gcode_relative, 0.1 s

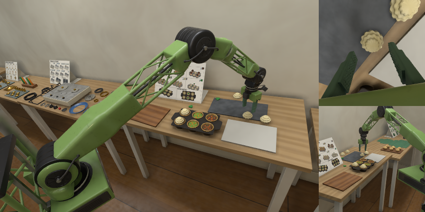R 1077 -45 72, 0 0 -100, -16 -99 0, 63. Base. Camera 264 -588 822, 32 75 -58, 85 -50 -18

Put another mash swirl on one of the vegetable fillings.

G91 G1 X-0.3 Y-0.2 Z-13.1 A0.0 B0.0 C0.2 S70.3
